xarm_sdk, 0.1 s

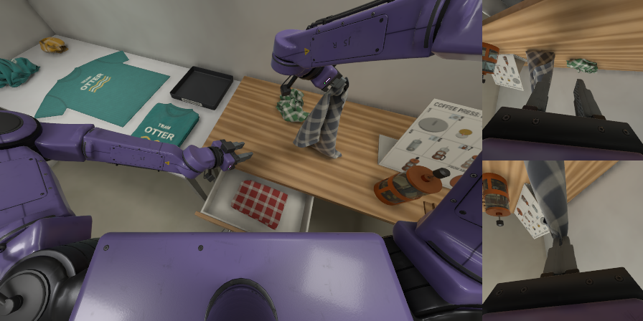R 535 -278 1219, 24 -83 -51, 96 28 0, 3. L 423 -11 1019, 49 -71 -51, 82 57 1, 42. Base. Head 0 62. Camera 115 2 1522, 47 0 -88, 0 -100 0
right.set_servo_cartesian([535.0, -277.9, 1219.3, -179.6, 59.6, 106.8])
right.set_gripper_position(24)
left.set_servo_cartesian([423.0, -11.0, 1019.5, 179.3, 59.2, 124.0])
left.set_gripper_position(379)
base.move(0.0, 0.0, 0.0)
head.move(0.1, 62.0)

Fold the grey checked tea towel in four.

right.set_servo_cartesian([523.0, -247.2, 1196.8, -179.6, 57.0, 107.8])
right.set_gripper_position(0)
left.set_servo_cartesian([421.8, 10.5, 991.3, 179.1, 58.1, 119.4])
